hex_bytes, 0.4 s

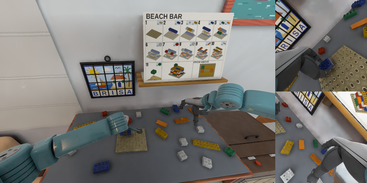R 261 396 366, 0 100 0, -28 0 96, 96, tips 15 -12 123, 21 106 124, 4 106 125. L -68 500 347, 0 100 0, 7 0 -100, 14, tips 15 -26 124, 15 -67 125, 6 -44 63. Base. Head -16 34. Camera 547, 0 56 83, 100 0 0

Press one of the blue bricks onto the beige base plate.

80080080080080080000080080080080080080080080080080D81980D8017FF7E1FFF800800800800800800800800800800800800800800
